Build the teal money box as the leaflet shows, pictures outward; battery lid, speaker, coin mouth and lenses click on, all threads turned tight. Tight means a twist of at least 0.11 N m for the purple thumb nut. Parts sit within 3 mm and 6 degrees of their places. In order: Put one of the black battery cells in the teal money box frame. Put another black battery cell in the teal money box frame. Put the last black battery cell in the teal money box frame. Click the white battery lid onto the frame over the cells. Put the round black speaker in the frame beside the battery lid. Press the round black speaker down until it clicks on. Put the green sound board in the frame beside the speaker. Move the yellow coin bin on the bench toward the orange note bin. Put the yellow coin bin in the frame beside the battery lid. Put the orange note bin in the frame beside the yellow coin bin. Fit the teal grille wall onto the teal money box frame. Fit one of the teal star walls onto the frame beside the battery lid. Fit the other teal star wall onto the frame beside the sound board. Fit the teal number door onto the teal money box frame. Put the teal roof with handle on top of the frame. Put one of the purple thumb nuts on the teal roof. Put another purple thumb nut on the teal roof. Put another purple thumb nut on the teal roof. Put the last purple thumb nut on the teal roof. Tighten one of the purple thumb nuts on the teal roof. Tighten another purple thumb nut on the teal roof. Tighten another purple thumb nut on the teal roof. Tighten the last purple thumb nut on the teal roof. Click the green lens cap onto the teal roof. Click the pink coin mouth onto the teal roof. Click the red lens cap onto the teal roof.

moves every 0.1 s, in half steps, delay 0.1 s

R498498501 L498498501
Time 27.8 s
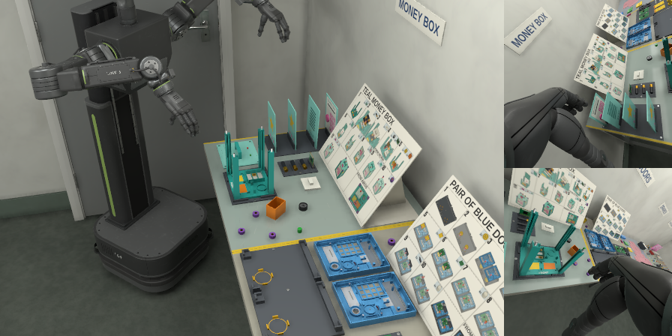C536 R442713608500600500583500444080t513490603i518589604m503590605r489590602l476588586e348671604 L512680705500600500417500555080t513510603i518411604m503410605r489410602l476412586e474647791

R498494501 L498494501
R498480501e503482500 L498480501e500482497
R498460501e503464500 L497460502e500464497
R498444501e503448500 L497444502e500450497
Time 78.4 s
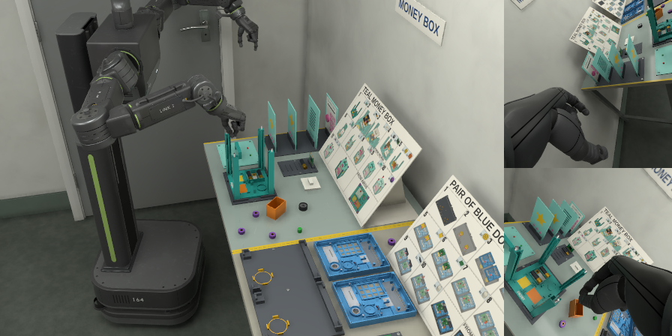C536 R481709588500600500590500543000t512535604i515544605m505537557r492535550l482534545e394677547 L491708752500600501415500553035t512494605i512428605m505464562r491466555l482467549e410676805

B500499501
B500494503
B500487506
B500480510
R497502492 B500473514
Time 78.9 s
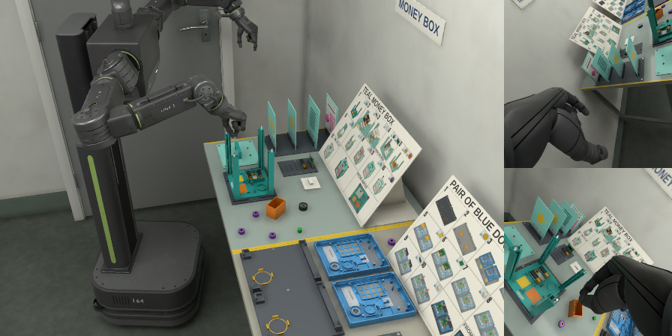C536 R482708587500600500590500544000t512535604i515544605m505537557r492535550l482534545e396677542 L490709751500600500415500552035t512494605i512428605m505464562r491466555l482467549e407676800

B501466517
B501460519
B501455522
B501450525
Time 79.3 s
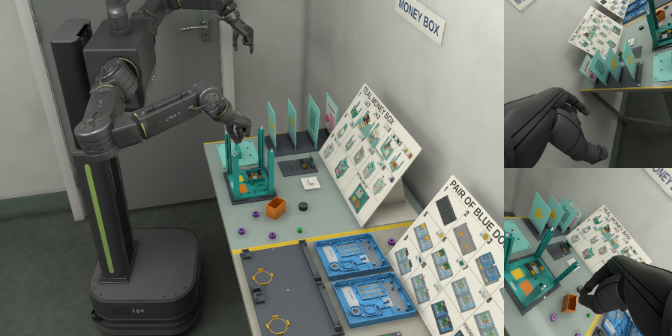C536 R486709577500600500587500548000t512535604i515544605m505537557r492535550l482534545e403677526 L485709741500600500412500547035t512494605i512428605m505464562r491466555l482467549e400676785

B501446528
B501442529
B502438531
B502435532
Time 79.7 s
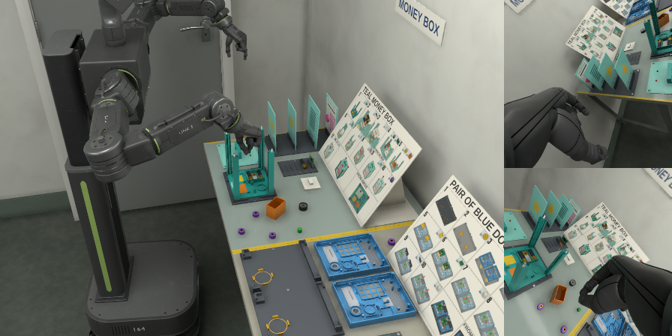C536 R493708562500600500583500556000t512535604i515544605m505537557r492535550l482534545e416677504 L479709725500600500408500540035t512494605i512428605m505464562r491466555l482467549e390676762

B502432534
B502431534
B502431535
Rt500503499 B502431535
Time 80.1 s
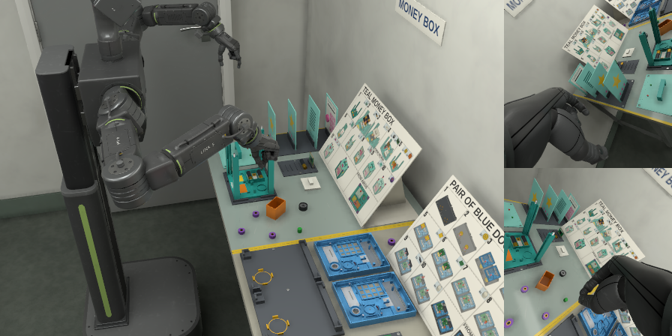C536 R505709544500600500577500564000t512535604i515544605m505537557r492535550l482534545e433677479 L473708705500600501405500530035t512494605i512428605m505464562r491466555l482467549e381676732

B502431535
B502432534
Rt501503499 B502434532
B502437531
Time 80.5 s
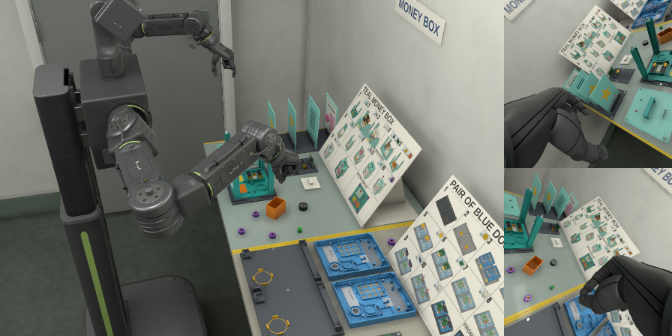C536 R518709529500600500570500572000t512535604i515544605m505537557r492535550l482534545e453677456 L470708685500600501402500520035t512494605i512428605m505464562r491466555l482467549e375676703

B502441530
B502445528
B501449525
B501454523
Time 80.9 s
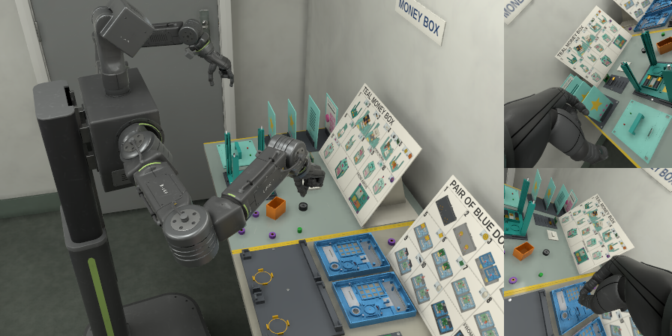C536 R530709516500600500563500577000t512535604i515544605m505537557r492535550l482534545e471677439 L469708668500600501401500511035t512494605i512428605m505464562r491466555l482467549e372676678

B501460520
B500466517
B500472514
B500478511
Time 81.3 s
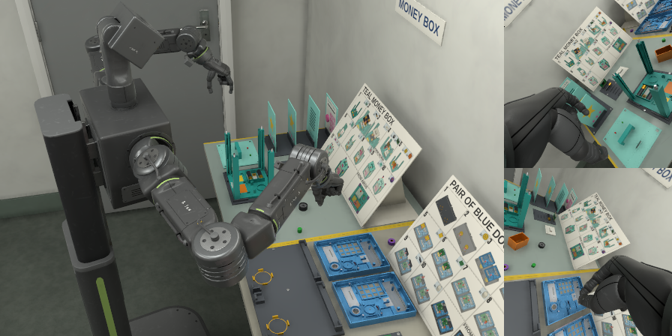C536 R539709508500600500559500581000t512535604i515544605m505537557r492535550l482534545e484677429 L469708656500600501400500506035t512494605i512428605m505464562r491466555l482467549e371676662

B500485507
B500492504
hold
hold
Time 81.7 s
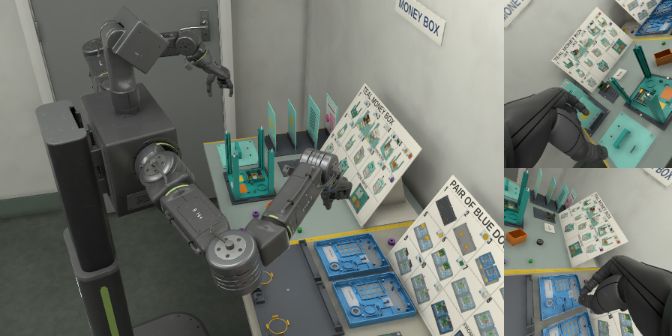C536 R542709506500600500557500582000t512535604i515544605m505537557r492535550l482534545e487677426 L469708652500600501400500504035t512494605i512428605m505464562r491466555l482467549e372676658

hold
hold
hold
L524502500497488500500t500503500i500497500
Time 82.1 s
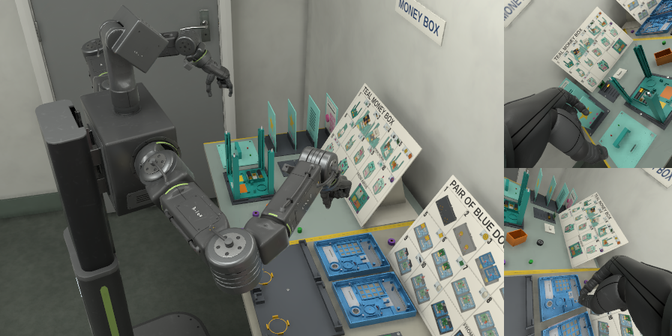C536 R541709506500600500557500582000t512535604i515544605m505537557r492535550l482534545e487677426 L468709653500600500400500504035t512494605i512428605m505464562r491466555l482467549e372676658

L552508505496476501500
L579514508493466500500i500497500
L592516509492460499500
L598516507493456497500
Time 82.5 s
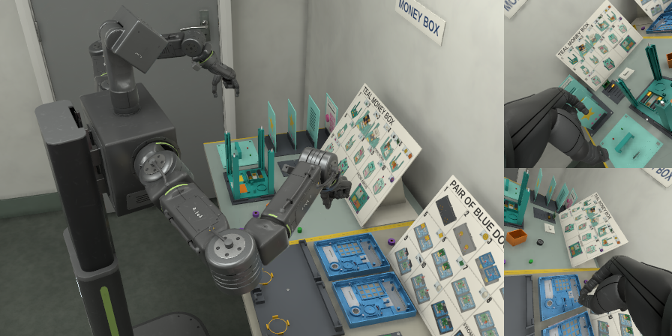C536 R541709506500600500557500582000t512535604i515544605m505537557r492535550l482534545e487677426 L477710654499600497400499490039t512496605i512425606m505464562r491466555l482467549e382678661

L597514506493452497500
L596514504494452495500
Rt500504499 L593516504494452495500
L592516502494452495500
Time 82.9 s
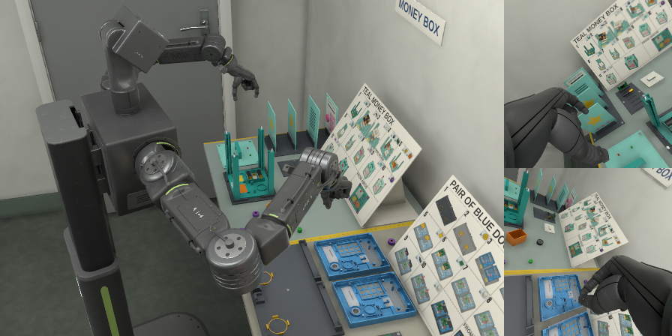C536 R541709506500600500557500582000t512535604i515544605m505537557r492535550l482534545e487677426 L494713655502600493406499465040t512497605i512425606m505464562r491466555l482467549e399682663

L589518501494452495500e596508494
Rt501504499 L585516499493452493500e592510489
L579516498494452492500e586502486
L574516494494452492500e583496483
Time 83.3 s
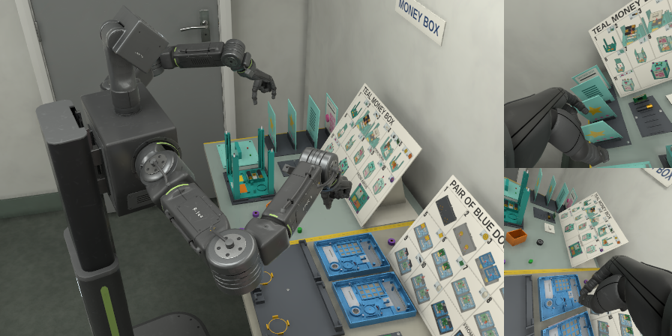C536 R542709506500600500557500582000t512535604i515544605m505537557r492535550l482534545e487677426 L509716655507599489419499441040t512497605i512425606m505464562r491466555l482467549e414683662

L570516492495452493500e581490480
L565516489495454493500e577482478
L560516488496454491500e573484476
L553516485496452491500e569480474
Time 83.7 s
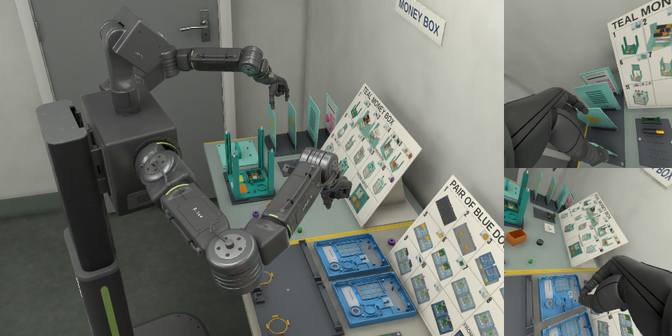C536 R541709506500600500557500582000t512535604i515544605m505537557r492535550l482534545e487677426 L521719654513598488438499421040t512497605i512425606m505464562r491466555l482467549e427681659

L546516482496452491500e571482470
L538514478499452491500e564478470
L530516474499454491500e561480469
Re503498500 L523518467499454491500e559468466
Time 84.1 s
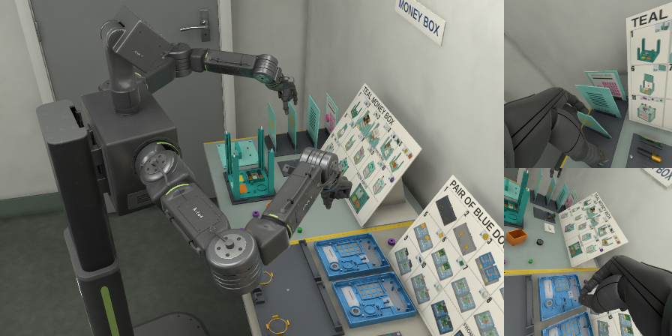C536 R542709506500600500557500582000t512535604i515544605m505537557r492535550l482534545e487677426 L529722651521597491462500408040t512497605i512425606m505464562r491466555l482467549e438678654

L516518464499454491500e560454460
L510524462499454491500e560448456
L508530463499452491500e562454449
L506544464500452490500e563466444
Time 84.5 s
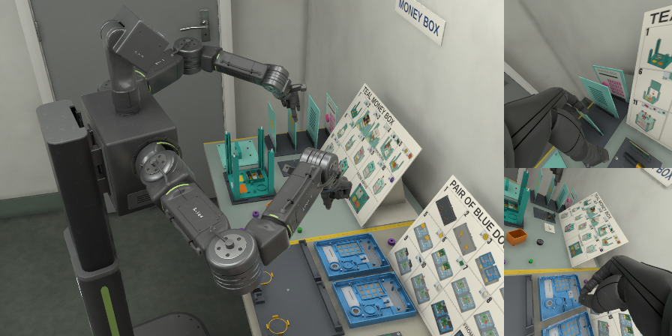C536 R541709506500600500557500582000t512535604i515544605m505537557r492535550l482534545e487677426 L533726645528596497488500401040t512497605i512425606m505464562r491466555l482467549e447670647

L506562464500454490500e567484439
L506588467501460492500e566502434
L505608472501466494500e562524435
L501620484500476497500e549554448
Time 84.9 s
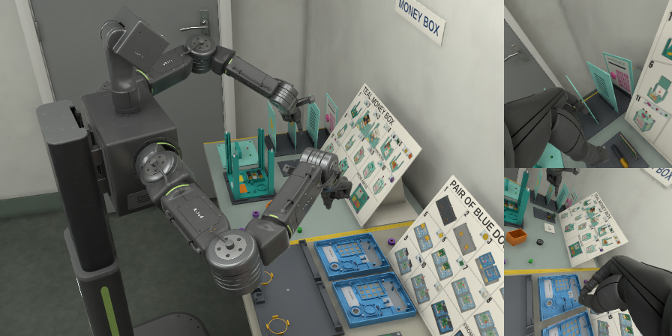C536 R542709506500600500557500582000t512535604i515544605m505537557r492535550l482534545e487677426 L534737639533594505513500401040t512497605i512425606m505464562r491466555l482467549e458669637

L499620491500488497500e537566462
L498602497
L494580499
L496548501
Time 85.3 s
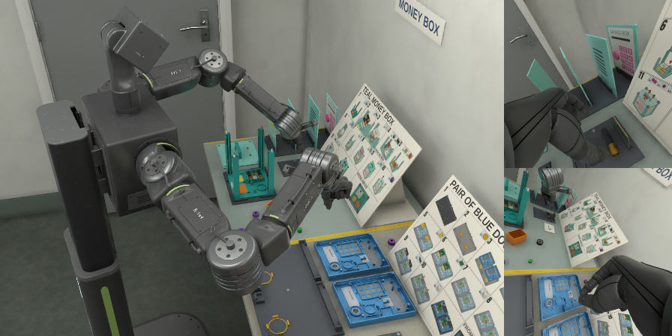C536 R542709506500600500557500582000t512535604i515544605m505537557r492535550l482534545e487677426 L535756637533594507521500402040t512497605i512425606m505464562r491466555l482467549e463679632

Rt501503498
hold
L497500500
hold
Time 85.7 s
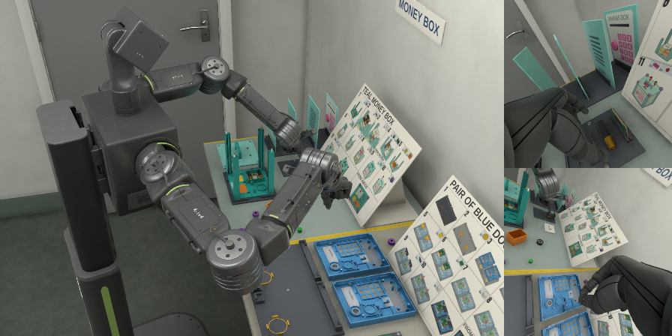C536 R542709506500600500557500582000t512535603i515544605m505537557r492535550l482534545e487677426 L535761637533594507520500402040t512497605i512425606m505464562r491466555l482467549e463681631

hold
hold
hold
L497498502
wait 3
L506512505500498500500
L515524507
L517534507
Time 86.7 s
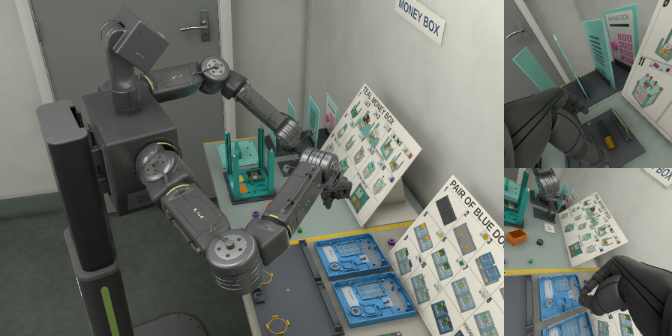C536 R541709506500600500557500582000t512535603i515544605m505537557r492535550l482534545e487677426 L535761638533594507521500402040t512497605i512425606m505464562r491466555l482467549e464683630

L513534505499498498500
L507532503
L501530502
hold
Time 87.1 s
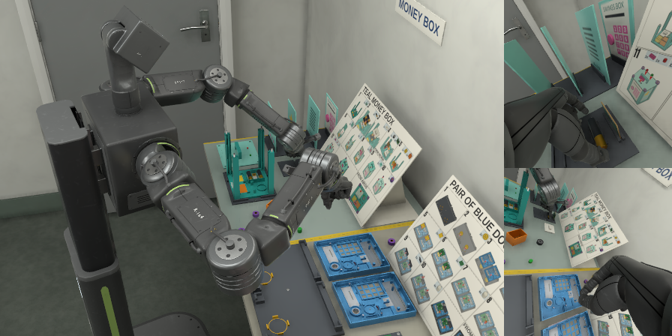C536 R542709506500600500557500582000t512535603i515544605m505537557r492535550l482534545e487677426 L538767639533594507522500402040t512497605i512425606m505464562r491466555l482467549e465688627

L497510502
hold
hold
Lt500499500i500502500l501501501
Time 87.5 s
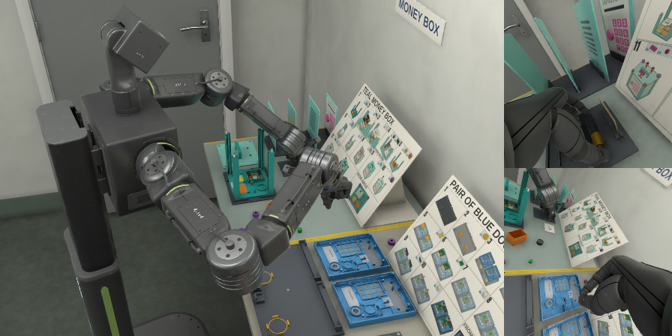C536 R542709506500600500557500582000t512535603i515544605m505537557r492535550l482534545e487677426 L538769639534594507522500402040t512497605i512425606m505464562r491466555l482467550e465689627

Rt500504499 Lt500497500i500504500
hold
Rt501504499 Lt500497500i500504500
Lt500497500i500504500
Rt501504499 Li500504500
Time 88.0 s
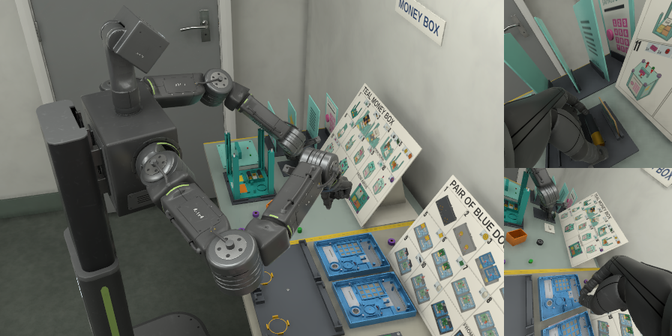C536 R542709506500600500557500582000t512535603i515544605m505537557r492535550l482534545e487677426 L538769639534594507522500402034t512493605i512430606m505464562r491466555l482468550e465689627

Lt500497500i500504500
Lt500497500i500504500
Ll500500499
Lt501492499i501509499m500500498r500500498l500500498
Lt501486499i502515498m500500497
Lt501486499r500500497l501500498
Lt501483498i501516497m500500497l501499498
